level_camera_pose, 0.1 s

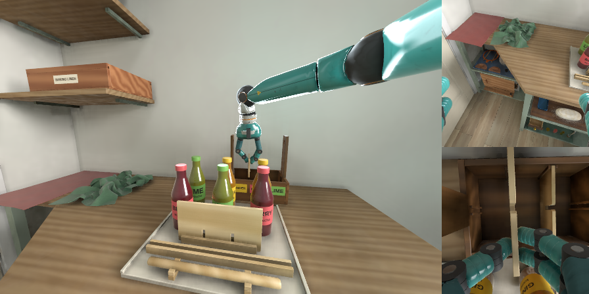R 112 140 565, 10 97 21, 98 -7 -17, 0, tips 0 -10 145, 12 8 146, -12 8 146. L -423 -74 -36, -9 56 83, 100 3 9, 126, tips 0 75 145, 12 -74 147, -12 -74 147. Base. Head -39 9. Camera 300, 0 16 99, 100 0 0
R528535391510597521598493483000t500500500i500500500m500500500 L394482241491556583600503509126t500500500i500500500m500500500 B500500500 E500500

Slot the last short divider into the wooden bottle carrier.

R528536391510597522598493483000t500518491i500486493m500487494 E501500
